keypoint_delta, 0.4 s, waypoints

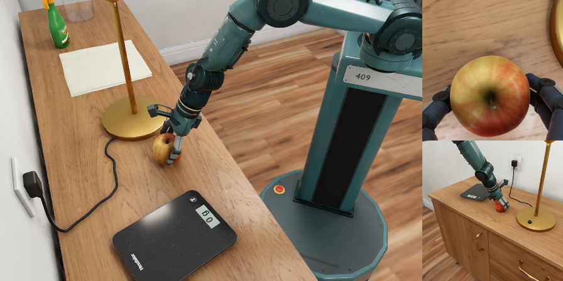R -111 658 647, -43 90 -9, -22 0 98, 67, tips 0 -43 122, 10 38 123, -10 38 123. Camera 1492, 0 70 72, 100 0 0

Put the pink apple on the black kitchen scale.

R500473490499499513504499482t500522498i500482498m500482498
